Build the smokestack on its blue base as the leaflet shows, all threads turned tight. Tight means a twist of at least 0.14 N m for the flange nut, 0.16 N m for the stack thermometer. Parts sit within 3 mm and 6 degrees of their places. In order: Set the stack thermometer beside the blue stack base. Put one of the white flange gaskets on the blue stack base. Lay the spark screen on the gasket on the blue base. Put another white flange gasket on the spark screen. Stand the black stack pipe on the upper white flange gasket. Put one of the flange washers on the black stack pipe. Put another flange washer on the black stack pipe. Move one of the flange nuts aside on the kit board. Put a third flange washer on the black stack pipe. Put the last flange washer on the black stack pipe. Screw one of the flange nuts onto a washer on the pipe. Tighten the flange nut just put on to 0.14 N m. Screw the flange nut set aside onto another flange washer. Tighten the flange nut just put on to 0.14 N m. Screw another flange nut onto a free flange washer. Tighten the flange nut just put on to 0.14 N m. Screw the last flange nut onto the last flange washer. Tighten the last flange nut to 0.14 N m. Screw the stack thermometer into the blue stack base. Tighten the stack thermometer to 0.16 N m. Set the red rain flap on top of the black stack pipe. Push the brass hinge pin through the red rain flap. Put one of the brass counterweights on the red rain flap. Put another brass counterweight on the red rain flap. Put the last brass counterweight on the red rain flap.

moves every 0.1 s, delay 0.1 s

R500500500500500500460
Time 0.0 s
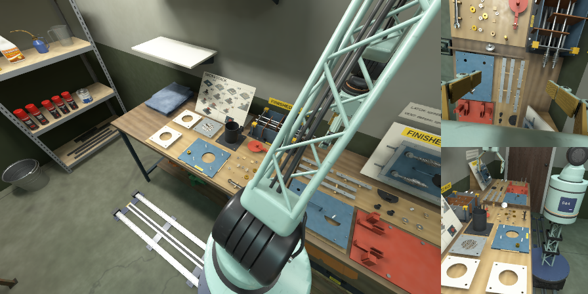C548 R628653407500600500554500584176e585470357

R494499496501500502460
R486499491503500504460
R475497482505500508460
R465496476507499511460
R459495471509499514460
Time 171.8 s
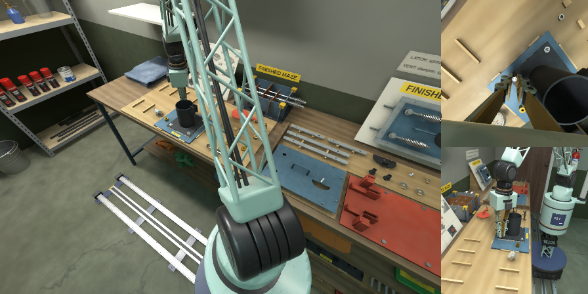C548 R452655462500600500497500400012e480484388

R499500500500543500500
R499500500500542500500
R499500500500542500500
R499500500500542500500
R499500500500532500500
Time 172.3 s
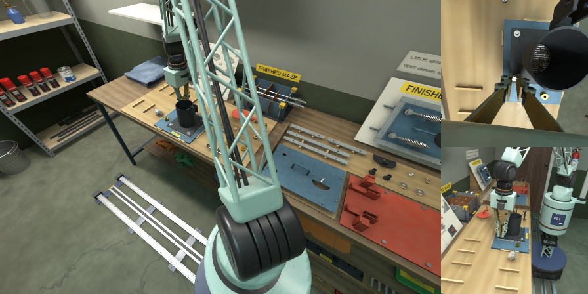C548 R451655462500600500427500431012e480484388

R499500500500515500500
hold
hold
R499500500500499500510
R499500500500499500507
hold
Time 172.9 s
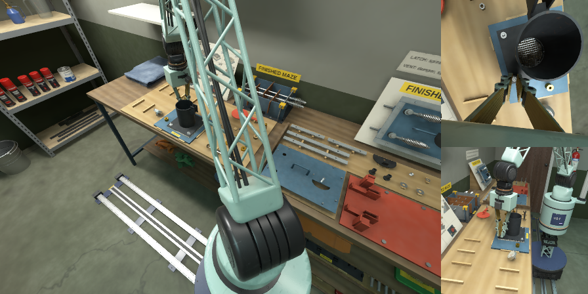C548 R451655462500600500419500442013e480484388

hold
R500500500500496500500
R501500500500481500500
R501500500500466500500
R500500500500459500500
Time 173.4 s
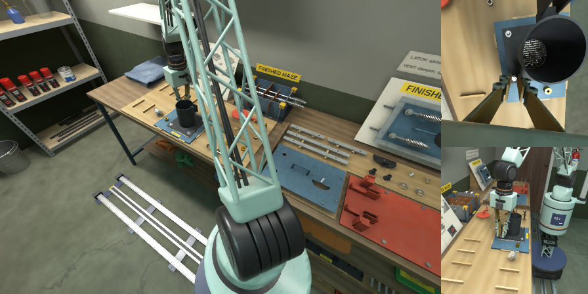C548 R451655462500600500436500423019e480484388

R500500500500458500500
R500500500500457500500
R500500500500457500500
R500500500500458500500
R500500500500458500500
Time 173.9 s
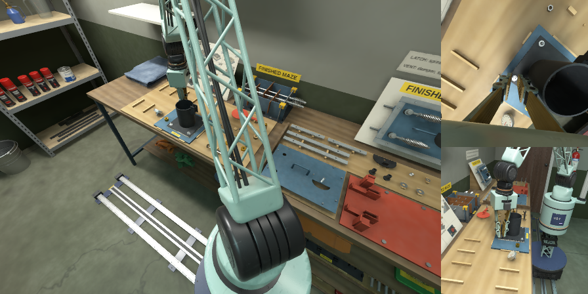C548 R451655462500600500509500400019e480484388

R500500501500458500500
R500500501500458500500
R500500500500458500500
R500500499500458500500
R500500500500458500500
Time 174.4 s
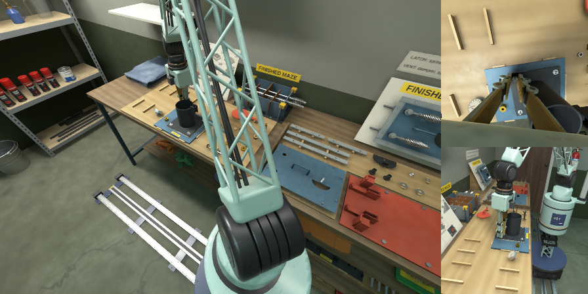C548 R451655462500600500576500435019e480484388

R500500500500458500500
R500500500500458500500
R500500500500458500500
R500500500500458500500
R500500500500458500500
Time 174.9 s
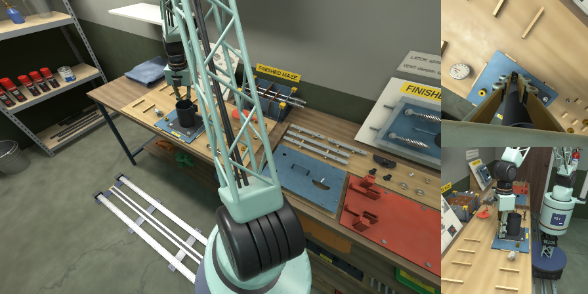C548 R451655462500600500600500506019e481484388

R500500500500458500500
R500500500500457499500
R500500500500457499500
R500500500500458500500
R500500500500458500500
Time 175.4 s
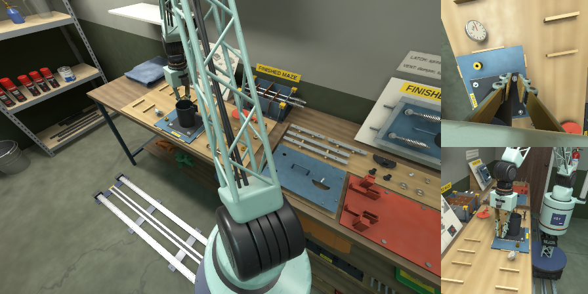C548 R451655462500600500567500575019e480484388

R500500500500458500500
R500500500500458500500
R501500500500458500500
R500500500500458500500
R499500500500458500500
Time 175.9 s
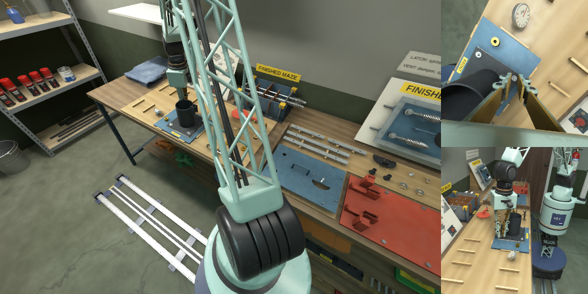C548 R451655462500600500496500600019e480484388

R500500500500458500500
R500500500500458500500
R500500500500458500500
R500501500500458500500
R500500500500458500500
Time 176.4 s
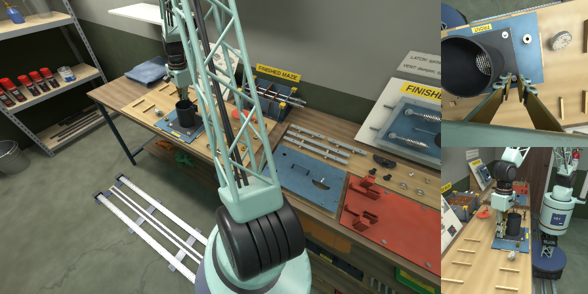C548 R451655462500600500427500569019e480484388

R500500500500464500500
R500500500500480500500
R500500500500494500500
hold
R500500500500500500481
hold
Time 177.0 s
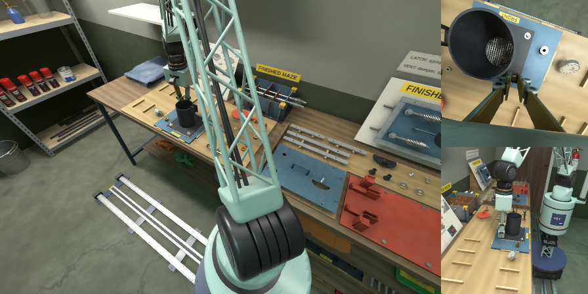C548 R451655462500600500409500541019e480484388

hold
hold
hold
hold
R500500500500507500500
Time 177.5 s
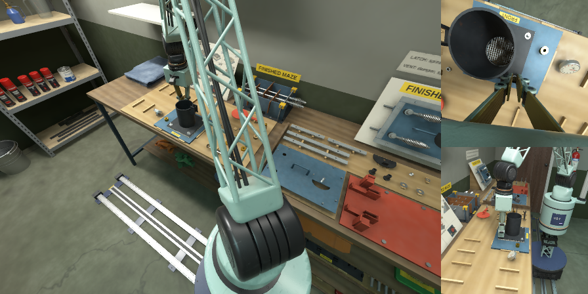C548 R451655462500600500409500540012e480484388

R500500500500523500500
R500500500500536500500
R500500500500541500500
R500500500500542500500
R500500500500542500500
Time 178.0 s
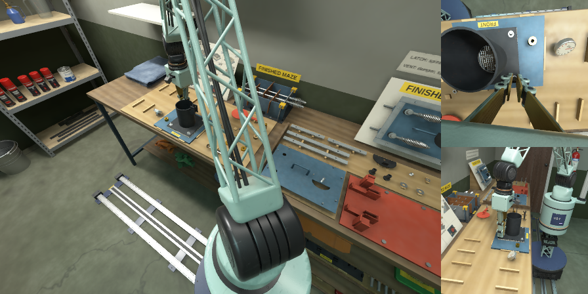C548 R452656462500600500441500581012e480484388

R500500500500542500500
R499500500500542500500
R500500500500542500500
R500500500500542500500
R500500500500542500500
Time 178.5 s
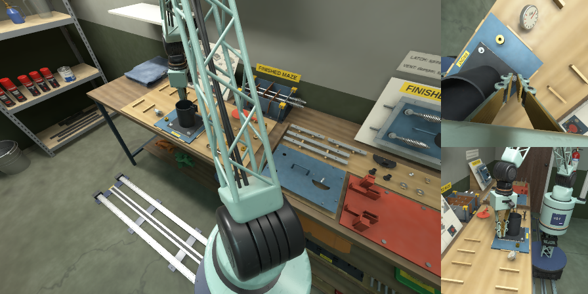C548 R451656462500600500514500599012e480484388

R500500500500542500500
R500500500500542500500
R500500500500542500500
R500500500500542500500
R500500500500542500500
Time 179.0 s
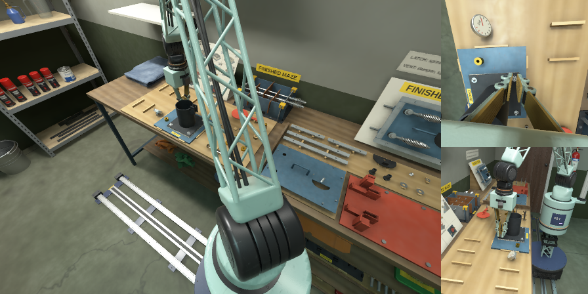C548 R451656462500600500579500561012e480484388

R500500500500542500500
R500500500500542500500
R500500500500542500500
R500500500500542500500
R500500500500542500500
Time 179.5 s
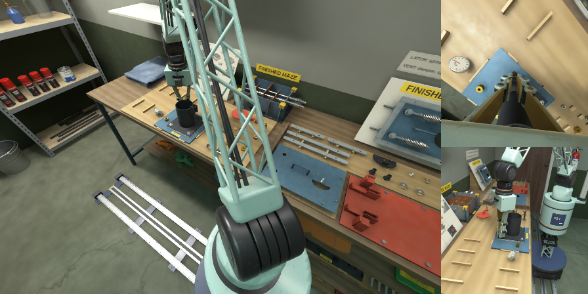C548 R451656462500600500599500489012e480484388

R500500500500542500500
R500500500500542500500
R500500500500542500500
R500500500500543500500
R500500500500542500500
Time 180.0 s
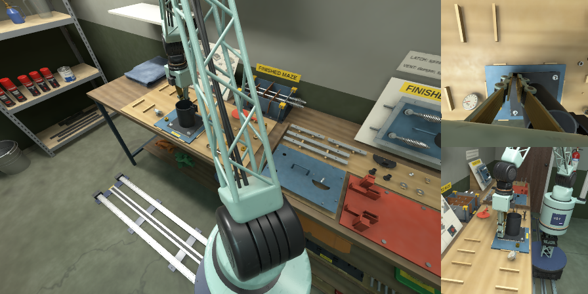C548 R452656462500600500563500422012e480484388

R499500500500542500500
R499500500500542500500
R500500500500542500500
R500500500500542500500
R500500500500542500500
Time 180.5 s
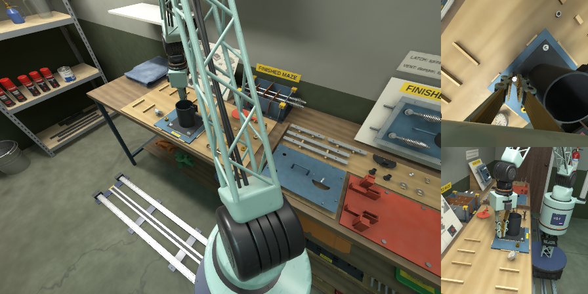C548 R452656462500600500491500400012e480484388

R499500500500542500500
R499500500500542500500
R499500500500542500500
R500500500500533500500
R500500500500517500500
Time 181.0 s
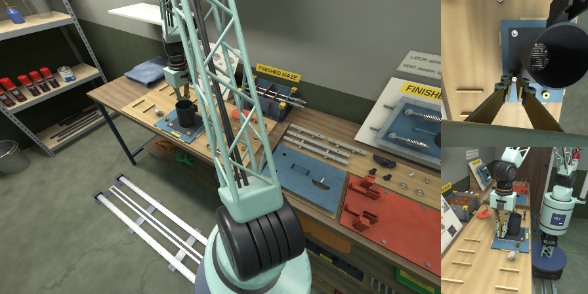C548 R451656462500600500425500434012e480484388

hold
hold
R499500500500500500510
R499500500500500500507
hold
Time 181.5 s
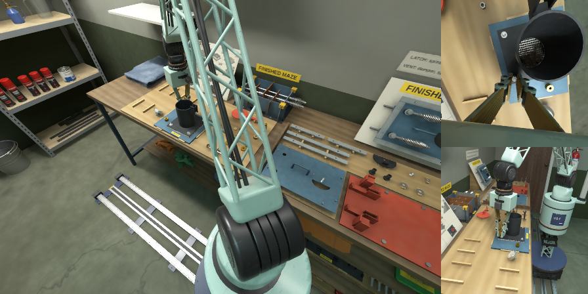C548 R451656462500600500419500441018e480484388

hold
R501500500500497500500
R501500500500482500500
R500500500500467500500
R500500500500459500500
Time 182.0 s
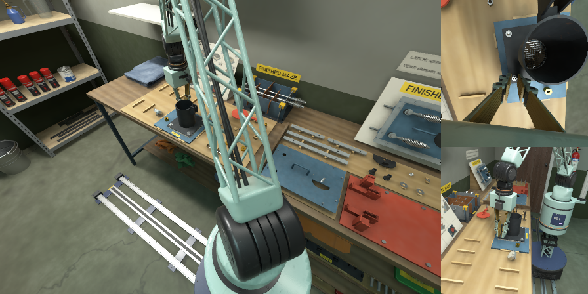C548 R451656462500600500436500423019e480484388

R500500500500458500500
R500500500500458500500
R500500500500457500500
R500500500500457500500
R500500500500458500500
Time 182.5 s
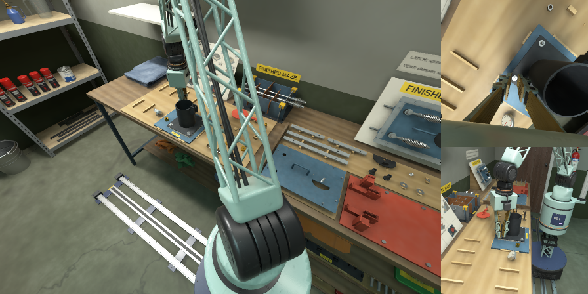C548 R451656462500600500509500400019e480484388

R500500500500458500500
R500500500500458500500
R500500500500458500500
R500500500500458500500
R500500500500458500500
